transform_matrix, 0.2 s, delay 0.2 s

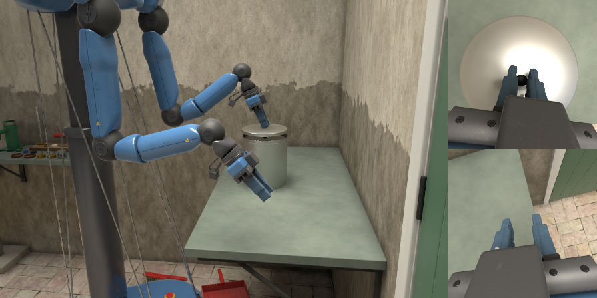R 529 -253 171, 67 -6 -74, -8 -100 0, 30. L 494 265 248, 41 -1 -91, -4 -100 -1, 17. Base. Camera 589 -1239 584, -17 95 -28, 99 16 -3
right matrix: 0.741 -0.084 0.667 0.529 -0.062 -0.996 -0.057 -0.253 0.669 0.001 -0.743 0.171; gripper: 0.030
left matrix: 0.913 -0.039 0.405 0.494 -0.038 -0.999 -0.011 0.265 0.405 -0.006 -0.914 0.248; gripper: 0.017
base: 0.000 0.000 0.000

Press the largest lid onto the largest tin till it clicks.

right matrix: 0.740 -0.084 0.667 0.529 -0.062 -0.996 -0.057 -0.253 0.669 0.001 -0.743 0.170
left matrix: 0.917 -0.039 0.397 0.497 -0.035 -0.999 -0.018 0.265 0.397 0.002 -0.918 0.235; gripper: 0.000
